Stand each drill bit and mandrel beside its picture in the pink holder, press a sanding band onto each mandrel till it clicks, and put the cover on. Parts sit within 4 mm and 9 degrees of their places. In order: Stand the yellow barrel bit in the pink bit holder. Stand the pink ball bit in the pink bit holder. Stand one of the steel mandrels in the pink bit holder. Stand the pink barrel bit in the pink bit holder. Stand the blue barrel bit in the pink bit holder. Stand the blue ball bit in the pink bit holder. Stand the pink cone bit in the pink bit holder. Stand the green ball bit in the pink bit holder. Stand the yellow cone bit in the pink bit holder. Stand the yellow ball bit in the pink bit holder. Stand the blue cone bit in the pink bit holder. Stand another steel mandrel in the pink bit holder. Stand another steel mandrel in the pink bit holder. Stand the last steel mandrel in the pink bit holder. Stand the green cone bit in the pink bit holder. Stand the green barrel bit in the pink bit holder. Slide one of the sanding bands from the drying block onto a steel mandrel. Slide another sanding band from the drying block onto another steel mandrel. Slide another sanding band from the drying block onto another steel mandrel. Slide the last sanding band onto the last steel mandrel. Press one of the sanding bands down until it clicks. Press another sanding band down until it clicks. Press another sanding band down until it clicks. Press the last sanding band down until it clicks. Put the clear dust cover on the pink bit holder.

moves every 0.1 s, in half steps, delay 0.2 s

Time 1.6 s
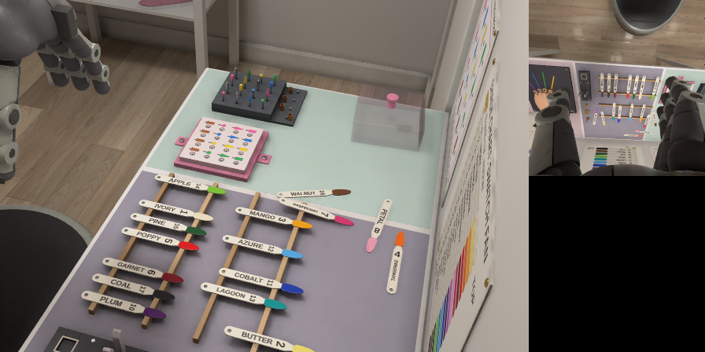C542 R433617401500600500527500596152t500408676i530590678m500590678r470590678e370508466

hold
B505500500
B518500500
B533500500
B544500500
B547500500
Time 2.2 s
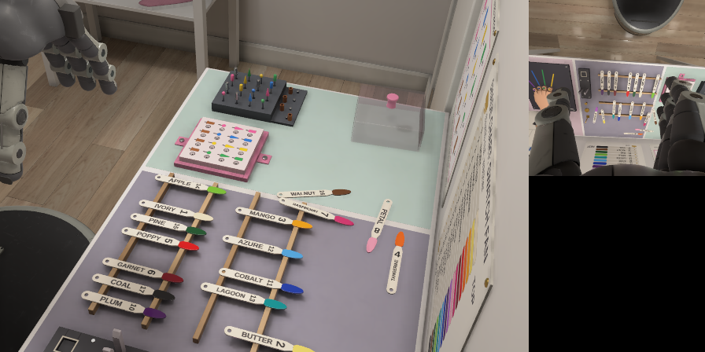C542 R438616400501600500527500596152t500408676i530590678m500590678r470590678e373508465

B541500500
B527500500
B511500500
hold
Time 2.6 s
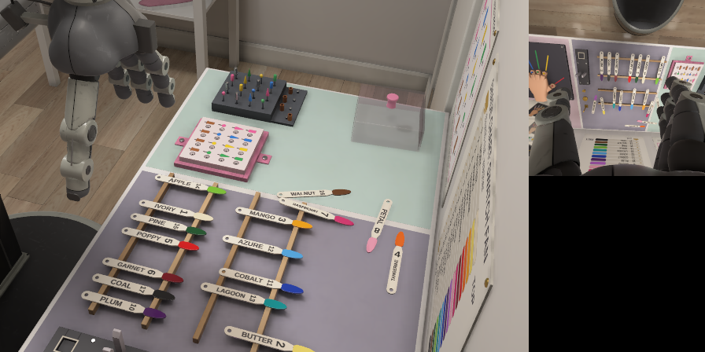C542 R458617394500600500527500596152t500408676i530590678m500590678r470590678e394508459

hold
hold
hold
Ri500503499r500503499
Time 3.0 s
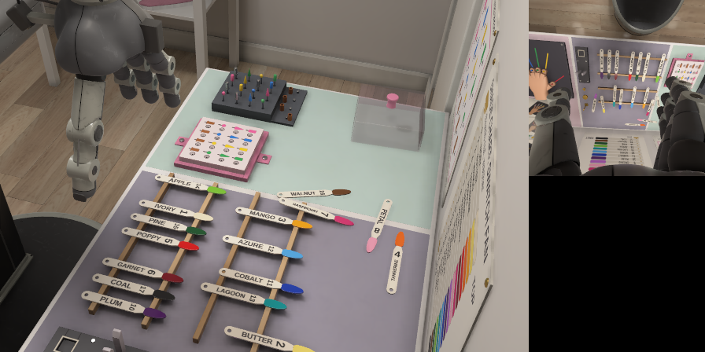C542 R457617395500600500527500596152t500408676i530590678m500590678r470590678e394508459

Ri500513494r500513494
Ri500520490r500520490
Ri500528482r500528482
Ri500522485r500522485
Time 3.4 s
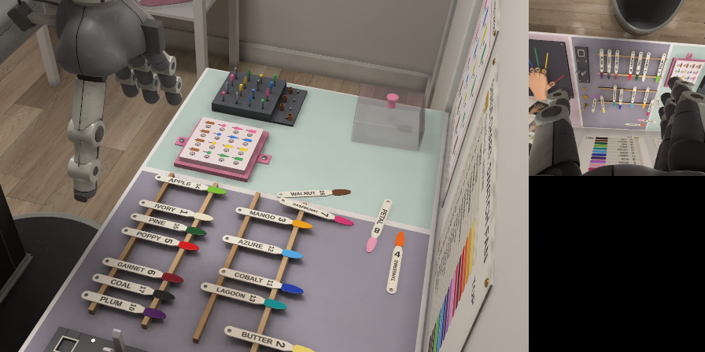C542 R457617395500600500527500596152t500408676i530597675m500590678r470597675e394508459

Ri500515489r500515489
Ri500508494r500508494
hold
Rt500501500m500499500
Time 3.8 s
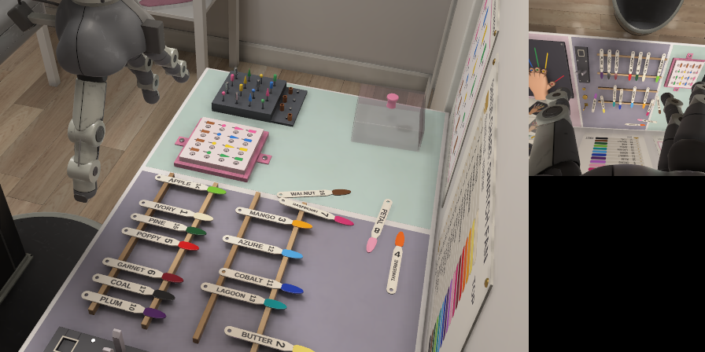C542 R457617395500600500527500596152t500407676i530624657m500590678r470624657e394508459

R503500508t500509500m500491500
R507502519t500512500m500488500
R513504536t500511500m500489500
R517506549t500509499m500490499
R522506556t500508499m500489499
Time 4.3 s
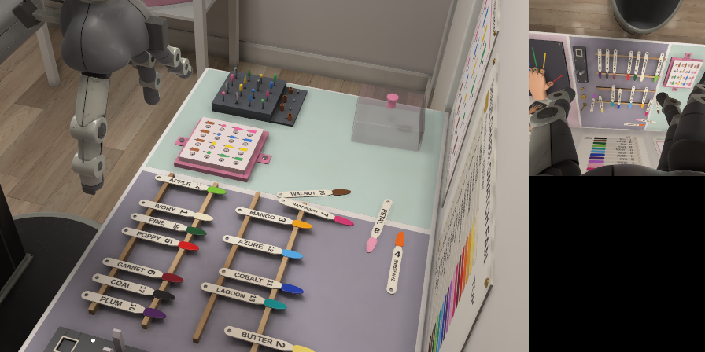C542 R459617399500600500527500596137t500418676i530623658m500578679r470623658e393508460

R523504558502500499500t500507500m500489500
R521506560t500507500m500488500
R521506558502500499500t500507500m500488500
R523506558t500508500m500488500
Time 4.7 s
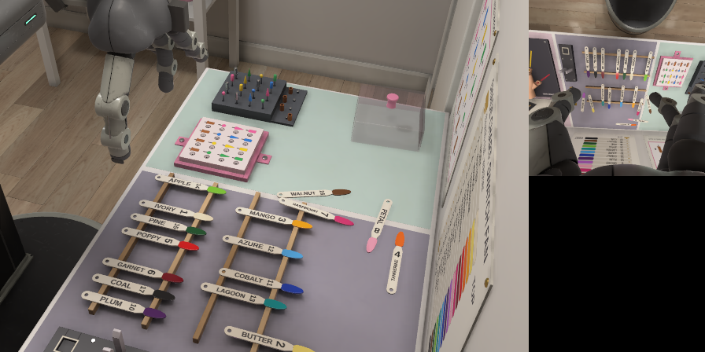C542 R463618410500600500527500596119t500425676i530623658m500567678r470623658e392507463

R523506558502500499500t500508500m500488500
R521506558t500508500m500488500
R521506558504500499500t500509500m500488500
R523506558t500509500m500488500
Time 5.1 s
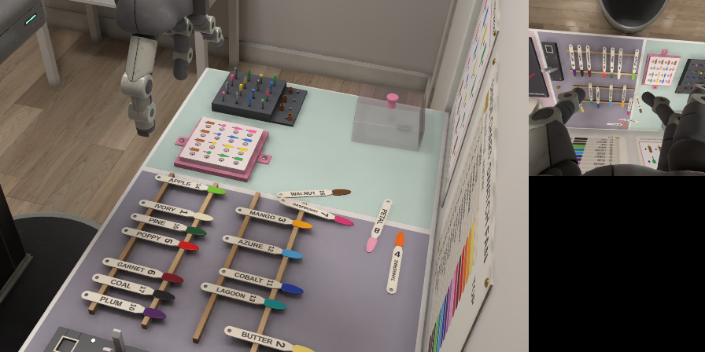C542 R469620424500600501527499596093t500434676i530623658m500551678r470623658e392506467

R523506558t500510500m500488500
R521506558502500499500t500510500m500488500
R521508558t500509500m500488500
R521508558502500499500t500511500m500488500
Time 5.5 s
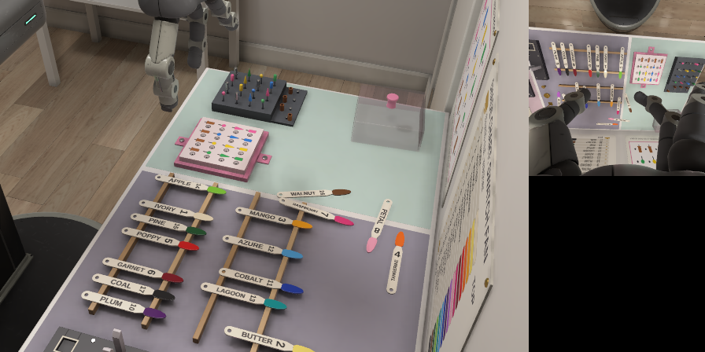C542 R473621437501600502527497596069t500445676i530623658m500537678r470623658e392506469

R523506558504500499500t500511500m500488500
R523506558t500512500m500488500
R522506556502500499500t500512500m500489500
R520506557t500513500m500495500
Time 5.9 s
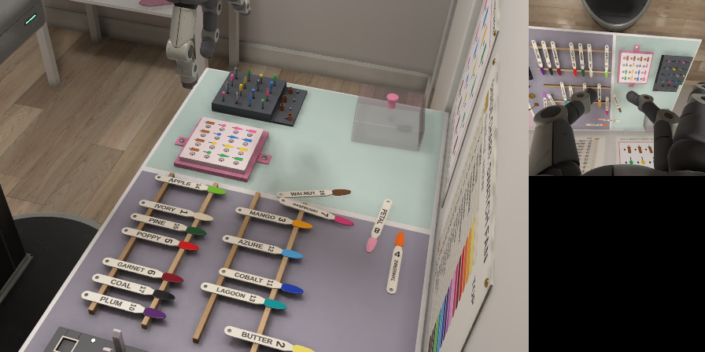C542 R478623450501600504528496596044t500456676i530623658m500523678r470623658e394506471

R521508558502500499500t500513500m500496500
R521510558t500513500
R522512556502500499500t500513500
R522514556504500499500t500503499i500501499m500496499r500501499
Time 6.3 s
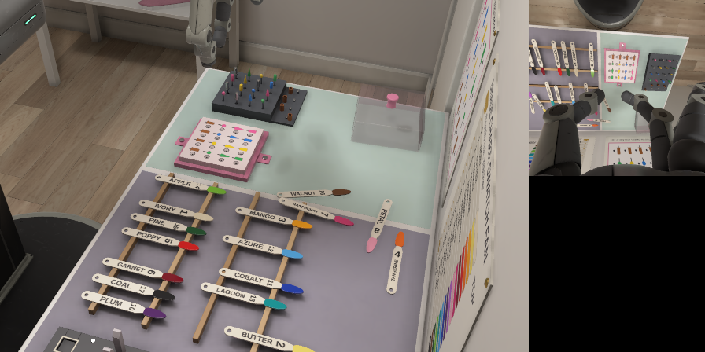C542 R483625463501600505528495596023t500470676i530623658m500517678r470623658e397507473

R520516557t500508497i500498501m500487495r500498501
R519518555t500503499i500501499m500498499r500501499
R521522554502500499500t500508498i500500499m500493497r500500499
R520530550t500501501i500505496m500507503r500505496
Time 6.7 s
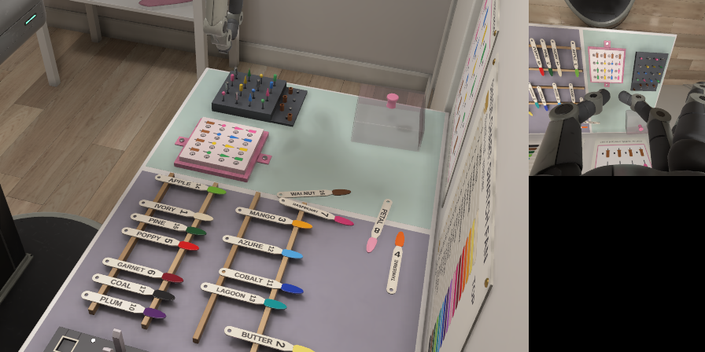C542 R488629475502600506528494596007t500478675i530620661m500509675r470620661e402509475

R516536545m500503501
R513538536t500503499i500502498m500497499r500502498
R509540526t500501501i500504496m500504501r500504496
R505536515i500504496r500504496
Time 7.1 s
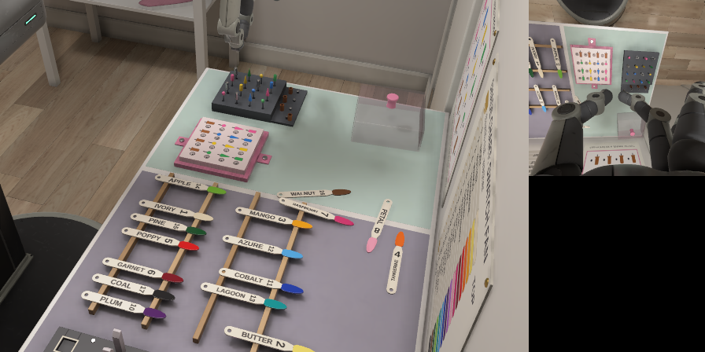C542 R491636485501600507528493596008t500480675i530622660m500512677r470622660e409511476

R502526506501500497500t500500501i500505496r500505496
R499514503i500503497r500503497
R498504501502500499500i500504496r500504496
Ri500502498r500502498
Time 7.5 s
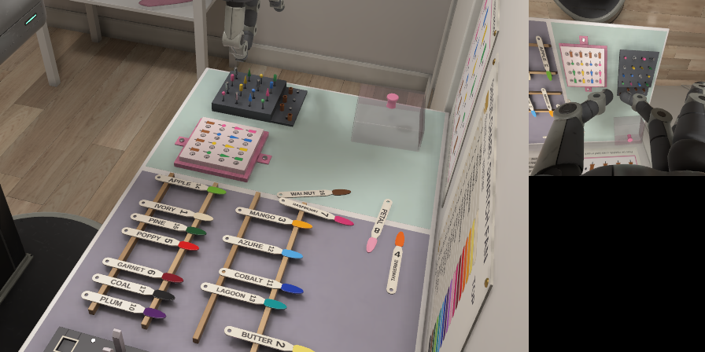C542 R492642487502600507528493596011t500481676i530623659m500516678r470623659e412513476

hold
hold
R499506504
R500518511
R498528520500506500500
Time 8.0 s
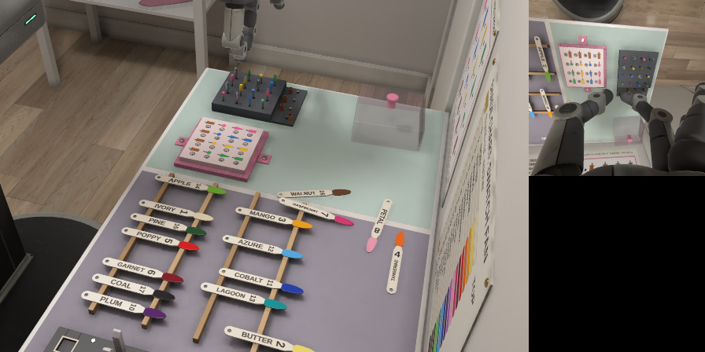C542 R492642487502600508528492596011t500481676i530625657m500516678r470625657e413513476

R497536527500516500500
R497538527500526500500
R498534524500532500500
R497528520499534498500
